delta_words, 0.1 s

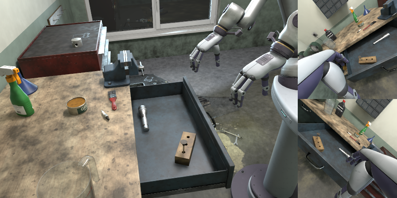R 236 499 1009, 0 100 -1, -96 0 -29, 100, tips 17 -7 137, 28 109 138, 6 111 138, -17 110 134. L 302 439 656, 0 100 0, 96 0 27, 100, tips 17 7 137, 28 -109 138, 6 -110 138, -17 -110 134. Camera 738, -4 55 83, 100 7 0

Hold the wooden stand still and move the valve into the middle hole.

R left 13 down 8 near 23 tipnear 2 cw 3 tipright 1 close 10t500505500i500496500m500495500r500496500 L left 21 down 15 away 1 cw 7 close 19t500488500i499511500m500512500r501512500
